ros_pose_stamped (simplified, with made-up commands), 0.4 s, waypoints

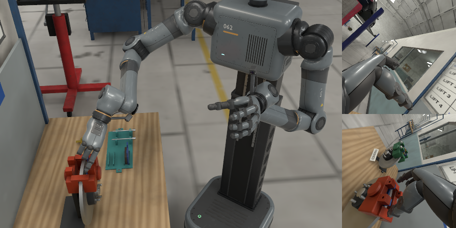R 671 -295 289, 30 -39 -87, 84 54 5, 55, tips 17 -1 125, 28 96 126, 6 44 74, -13 40 66. L 559 137 586, 81 -58 4, -55 -79 -27, 96, tips 17 13 122, 29 -106 123, 6 -107 125, -18 -107 121. Camera 1218 428 1121, -66 -45 -60, -56 83 0
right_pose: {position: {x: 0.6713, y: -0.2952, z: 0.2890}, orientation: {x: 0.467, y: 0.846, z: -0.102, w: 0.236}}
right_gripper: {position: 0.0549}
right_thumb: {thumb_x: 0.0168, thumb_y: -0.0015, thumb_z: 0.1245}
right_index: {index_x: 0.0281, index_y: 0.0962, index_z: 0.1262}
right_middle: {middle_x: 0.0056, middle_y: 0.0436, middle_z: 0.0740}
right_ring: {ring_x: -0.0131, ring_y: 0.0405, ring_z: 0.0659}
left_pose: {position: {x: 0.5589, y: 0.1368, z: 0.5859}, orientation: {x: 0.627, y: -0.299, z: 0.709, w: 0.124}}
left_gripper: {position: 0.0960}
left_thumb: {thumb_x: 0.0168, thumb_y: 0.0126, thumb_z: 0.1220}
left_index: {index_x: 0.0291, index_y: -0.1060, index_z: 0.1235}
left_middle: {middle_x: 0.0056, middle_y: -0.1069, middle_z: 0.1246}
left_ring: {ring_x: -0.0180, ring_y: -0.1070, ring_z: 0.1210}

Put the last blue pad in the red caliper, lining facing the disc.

right_pose: {position: {x: 0.6329, y: -0.3012, z: 0.3194}, orientation: {x: 0.337, y: 0.907, z: -0.135, w: 0.212}}
right_gripper: {position: 0.0593}
right_thumb: {thumb_x: 0.0167, thumb_y: -0.0054, thumb_z: 0.1241}
right_index: {index_x: 0.0283, index_y: 0.0983, index_z: 0.1252}
right_middle: {middle_x: 0.0056, middle_y: 0.0436, middle_z: 0.0747}
right_ring: {ring_x: -0.0132, ring_y: 0.0406, ring_z: 0.0666}
left_pose: {position: {x: 0.5587, y: 0.1368, z: 0.5860}, orientation: {x: 0.627, y: -0.299, z: 0.709, w: 0.123}}
